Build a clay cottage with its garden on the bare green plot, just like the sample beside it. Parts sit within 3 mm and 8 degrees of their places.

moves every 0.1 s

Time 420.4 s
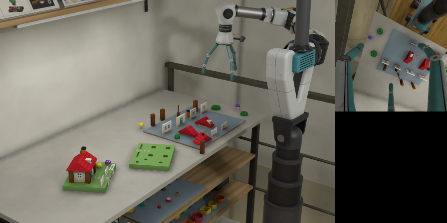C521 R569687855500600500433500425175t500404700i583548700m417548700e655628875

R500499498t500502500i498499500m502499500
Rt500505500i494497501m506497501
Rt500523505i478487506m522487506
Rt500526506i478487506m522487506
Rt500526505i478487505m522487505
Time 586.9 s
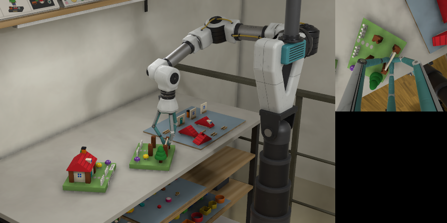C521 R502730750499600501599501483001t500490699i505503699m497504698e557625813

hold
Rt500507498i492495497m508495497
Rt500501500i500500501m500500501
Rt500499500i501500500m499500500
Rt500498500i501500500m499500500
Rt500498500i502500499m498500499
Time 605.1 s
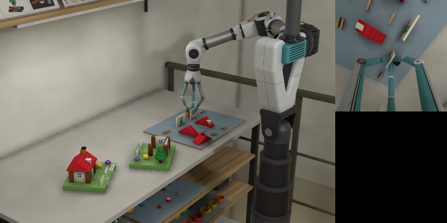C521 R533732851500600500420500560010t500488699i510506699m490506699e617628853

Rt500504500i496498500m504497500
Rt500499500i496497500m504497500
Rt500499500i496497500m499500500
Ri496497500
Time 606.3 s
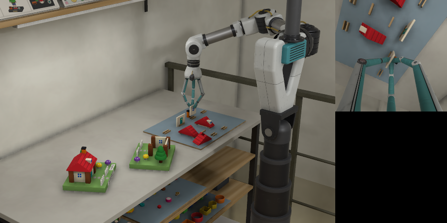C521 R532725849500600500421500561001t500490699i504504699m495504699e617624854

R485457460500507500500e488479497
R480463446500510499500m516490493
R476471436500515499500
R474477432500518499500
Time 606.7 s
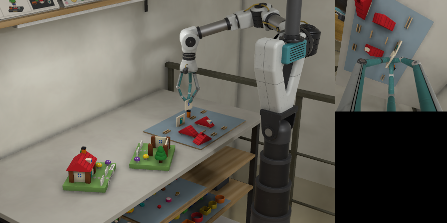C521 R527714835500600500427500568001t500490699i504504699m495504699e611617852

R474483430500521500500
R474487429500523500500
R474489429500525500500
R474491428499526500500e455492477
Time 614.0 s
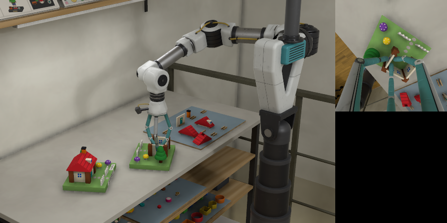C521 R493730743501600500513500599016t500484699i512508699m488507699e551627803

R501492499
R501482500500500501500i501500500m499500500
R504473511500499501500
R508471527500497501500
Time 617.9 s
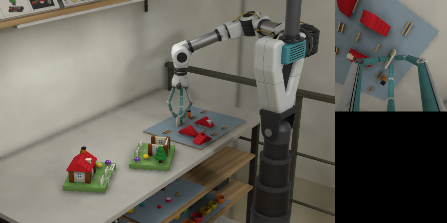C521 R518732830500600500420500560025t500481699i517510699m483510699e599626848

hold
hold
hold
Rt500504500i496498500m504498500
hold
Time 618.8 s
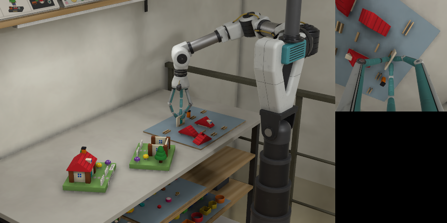C521 R518733831500600500420500560011t500488699i510506700m490506699e599627848

Rt500504500i496498500m504498500
Rt500499500i495498500m504497500
Ri500500499m504497500
Ri501500500m504497500
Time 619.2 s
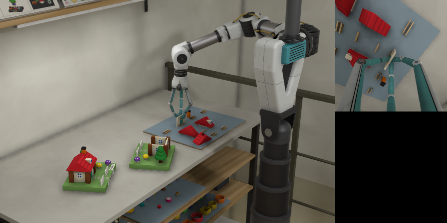C521 R518733831500600500420500560006t500487699i507505699m494504700e599627848

Rm504497500
Rt500505499i493495498m505496498
Rt500511496i485491494m510493494
Rt500515495i481489492m515491492
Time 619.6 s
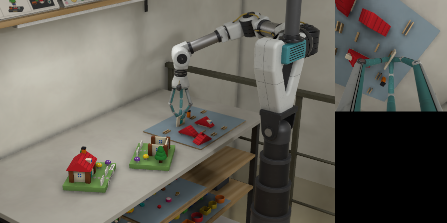C521 R518733831500600500420500560002t500488699i505503699m496503699e599627848

R500494498
R500483498
R497470491500505500500t500512496m516490492
R492459478500512500500
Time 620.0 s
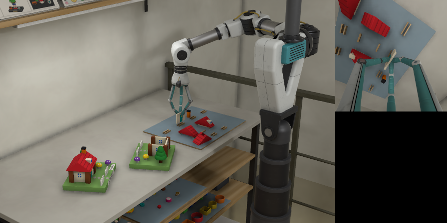C521 R517727829500600500422500562001t500489699i504503699m496503699e599625848

R486458462500525500500
R480463450500539499500e472478486
R478473444500549499500
R478481445500555499500
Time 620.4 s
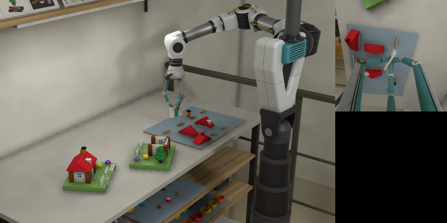C521 R511715814500600500456500590001t500489699i504503699m496503699e592617844

R480488448500557500500
R482491453500557500500
R483493455500557500500
R483494456500557500500e473492479
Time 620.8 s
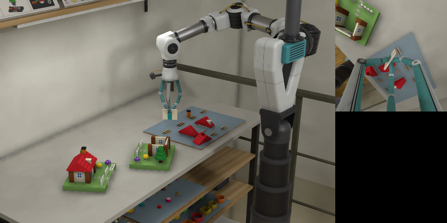C521 R504712798501600500521500598001t500489699i504503699m496503699e581615837

R483495456500557500500
R483496456500557500500
R482496454500558501500
R482497453500558501500
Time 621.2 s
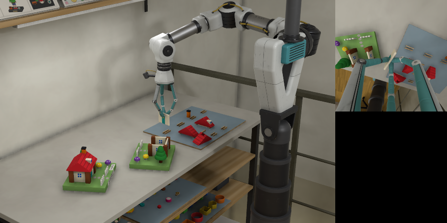C521 R498711783500600500578500563001t500489699i504503699m496503699e572612829

R481498448500557500500
R479498443500556500500
R477500441500550500500
R477503443500540500500e468499456
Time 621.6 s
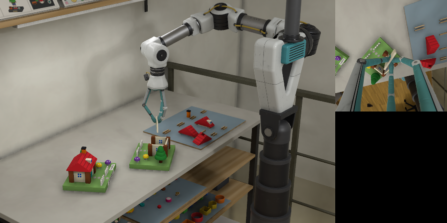C521 R491711764500600499600500505001t500489699i504503699m496503699e561611817

R481507452500527500500e474503462
R487510465500516501500e481506471
R493510478e488510483
hold
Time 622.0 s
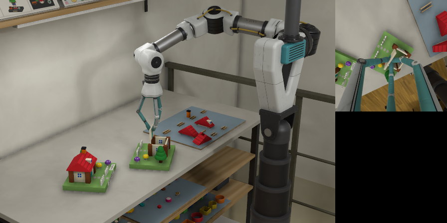C521 R487715753500600500599500486001t500489699i504503699m496503699e553613806

R499502496
hold
R501500499500500500500
hold
hold
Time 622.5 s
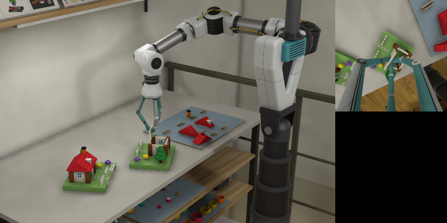C521 R487715752500600499599500486001t500489699i504503699m496503699e553613805

R502500498501498501500
R503501498502497501500
R503502498
R502502498
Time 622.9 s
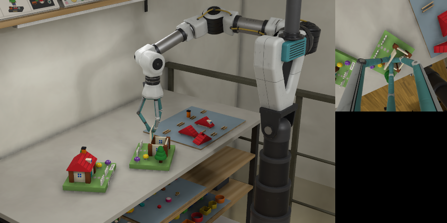C521 R487716752499600501599501488001t500489699i504503699m496503699e553613805

R501502499
R500503499
R500504499
R500505498
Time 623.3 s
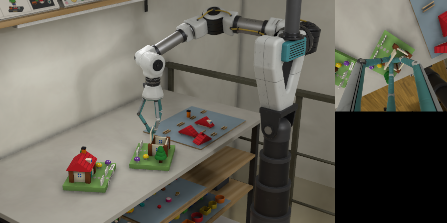C521 R487717752499600501599501488001t500489699i504503699m496503699e553614805

R500506498
R500506499
R500506499
R501506499
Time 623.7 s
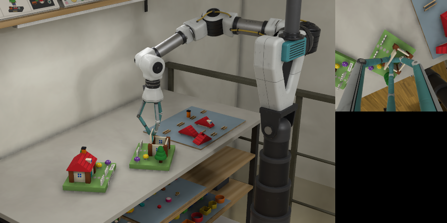C521 R487719752499600501599501488001t500489699i504503699m496503699e552615805

R501506499
R501506499
R500507499
R500507498
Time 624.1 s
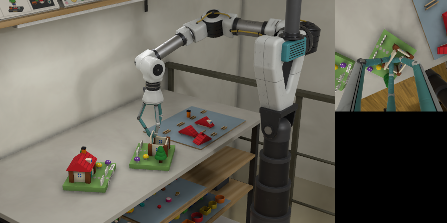C521 R487722752499600501599501488001t500489699i504503699m496503699e552616804

R500507498
R500506499
R500506499
R500506499
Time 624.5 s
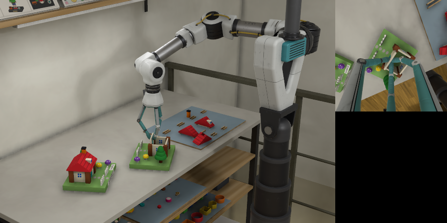C521 R487724752499600501599501489001t500489699i504503699m496503699e552618804

R501507499
R501507499
R501507499
R500506499
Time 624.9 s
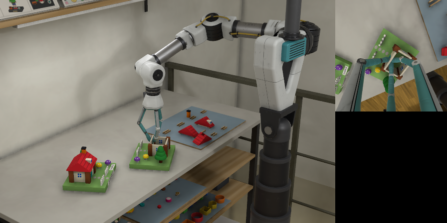C521 R487727752499600501599501488001t500489699i504503699m496503699e552620804

R500506499
R500506499
R501505499
hold
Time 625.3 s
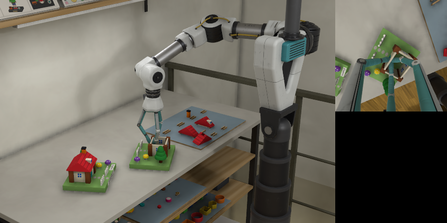C521 R487729752499600501599501488001t500489699i504503699m496503699e551621803

hold
R500500499
hold
hold
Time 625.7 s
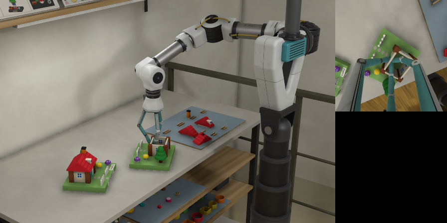C521 R487729752499600501599501488001t500489699i504503699m496503699e551621803

Rt500509497i488493495m512493495
Rt500503499i496497498m504498498
Rt500499500i501500500m499500500
Rt500499500i501501500m499501500
Rt500498500i502501500m498501500
Rt500498500i502501500m498501500
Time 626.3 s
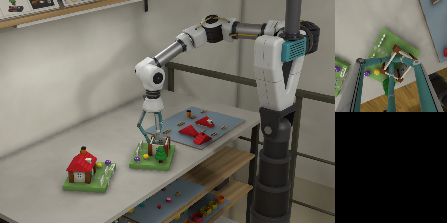C521 R487730752499600501599501488007t500486699i506505699m494504699e551621803

Rt500494500i506503500m494503500
Rt500492500i510505500m489506500
hold
Rt500499500i506503500
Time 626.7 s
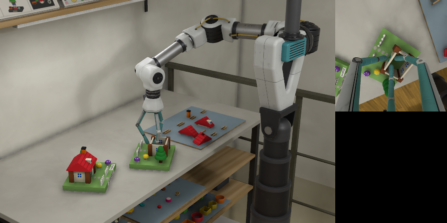C521 R487730752499600501599501488027t500478699i516510699m484510699e551621803

R500497499
R501489499t500501501
R502480501
R511472512500496500500
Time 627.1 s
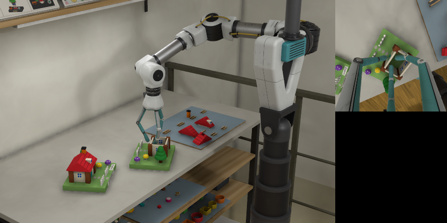C521 R488726752499600501599501489028t500479700i517510699m483511699e552620804

R521471526500491500500
R534476541500482500500
R541483551500474499500
R545490556500465499500
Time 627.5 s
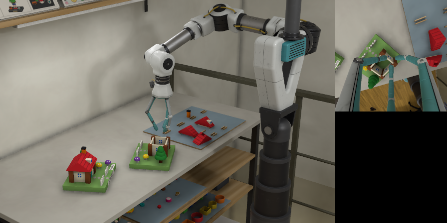C521 R498718766498600501599502511028t500479700i517510699m483511699e561612817

R547495557500459499500e548493551
R547499557500456499500e551495548
R547502557500456498500e551498543
R545507556500460498500
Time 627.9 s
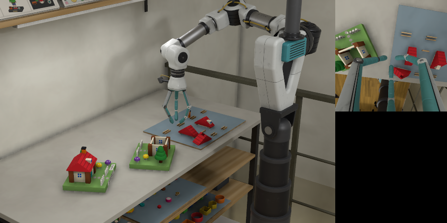C521 R514718787499600500582501558028t500479700i517510699m483511699e578610834

R543510553500465498500
R537518545500474499500
R529522535500483499500
R518524522501491500500
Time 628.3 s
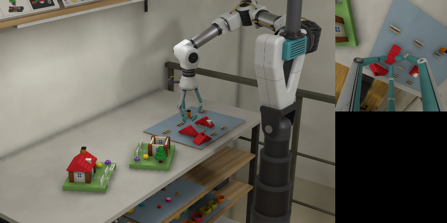C521 R526724802500600499562501579028t500479700i517510699m483511699e593613845

R510521510
R503514502
hold
R500501499
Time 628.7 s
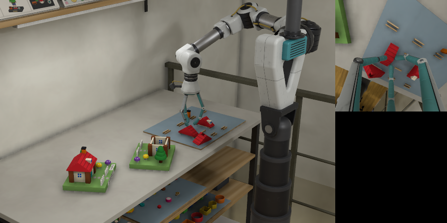C521 R528729804499600500560500580028t500479700i517510699m483511699e595616846

hold
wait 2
Rt500497500i503501501m497501501
Rt500492500i508504501m492504501
Rt500487500i512507500m488507500
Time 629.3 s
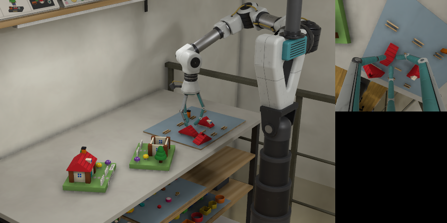C521 R528729804500600500560500580034t500476700i520512700m480512700e595616846

Rt500488500i511507500m489506500
Ri507504500
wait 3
R500500499
R500505499
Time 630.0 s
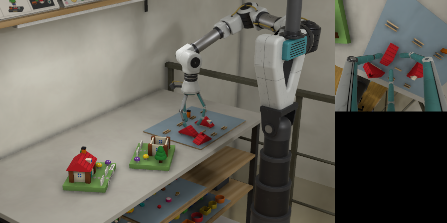C521 R528729804500600500560500580059t500464700i531518700m469518700e595616846

R500511499500500499500
R500518499
R500521499
R500520499
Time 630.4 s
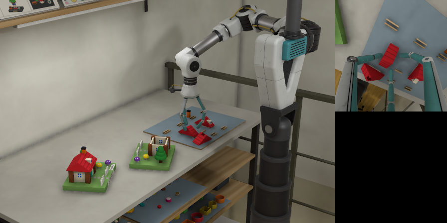C521 R528734804501600500560500580059t500464700i531518700m469518700e594619845

R500516498
R499509498
hold
hold
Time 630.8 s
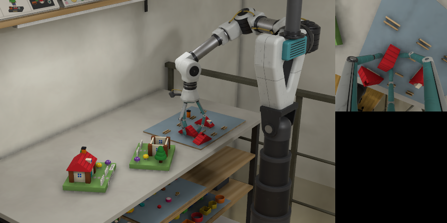C521 R528739804501600500560500580059t500464700i531518700m469518700e593622845

hold
Rt500503500i497498500m503498500
Rt500506500i495497500m505497500
hold
Rt500501500i495497500m505497500
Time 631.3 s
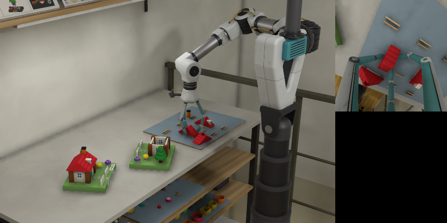C521 R527739804500600500560500580050t500469700i527516700m473515700e593622845

Ri495497500m505497500
Ri495497500m501499500
Ri495497500
Ri495497500
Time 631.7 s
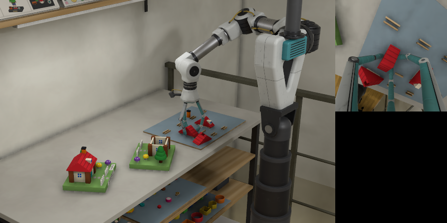C521 R528739804500600500560500580045t500467700i522514700m475514700e593622845

Ri495496499
Rt500503499i497497499m503498499
Rt500508498i494495497m509495497
Rt500513497i489492496m514492496
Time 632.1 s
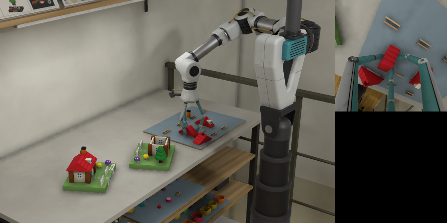C521 R528739804500600500560500580039t500468699i519513699m480513699e593622845

R501497498t500513497i488491495m512492496
R500489498t500513497i490490496m506493498
R499479497500502500500t500512497i495490497m502492498
R494467491500512500500i496489498m502492499
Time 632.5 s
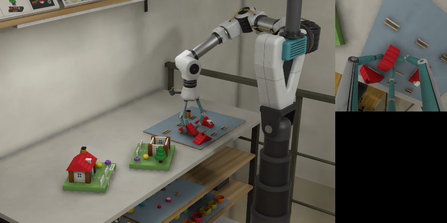C521 R527735804500600500561500579034t500468699i514512698m484512698e593621845

R488460482500525500500
R482462474500538500500i497488498m502492499
R479470470500547500500e478483487
R480479470500551499500i498488498m501492499e476487485
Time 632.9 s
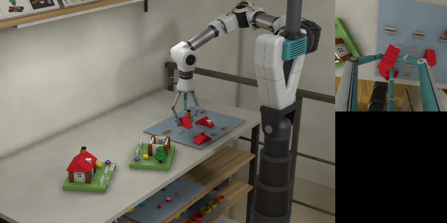C521 R522724796500600500589500546034t500467699i515511698m484511698e589615842

R480485471500553500500e476490484
R481489472500554500500m499492499e477495484
R482492473500554500500e478496484
R482493474500554500500
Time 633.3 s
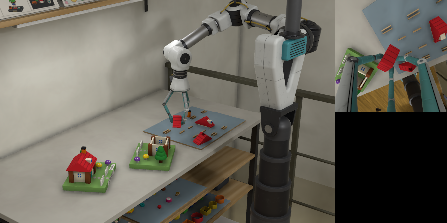C521 R515720787500600500599499484034t500467699i515510698m483510698e580611837

R482494474500554500500
R482495473500554500500
R482495473500554500500
R481496472500554500500
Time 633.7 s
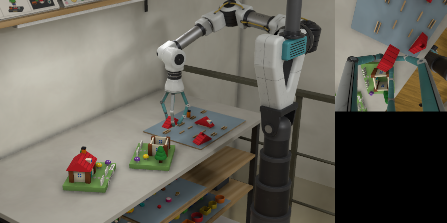C521 R509719778500600499570499429034t500467699i515510698m483510698e573610830

R480496471500554501500
R479498469500553501500e476497475
R477498467500551500500
R476500465500546500500
